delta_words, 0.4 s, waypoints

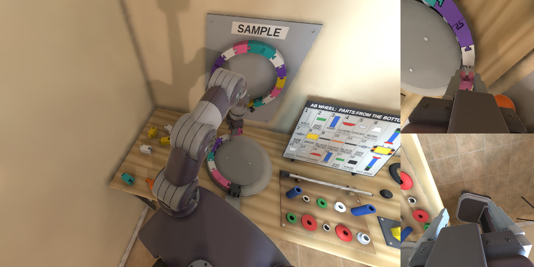R 457 660 -123, 0 100 0, -25 0 -97, 94. L 175 688 518, 0 100 0, -20 0 98, 32. Base. Head 40 54. Camera 1496, 0 81 59, 100 0 0

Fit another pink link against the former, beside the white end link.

R right 0 L left 1 down 1 tipnear 1 tipleft 3 close 32 B499500500 E499500
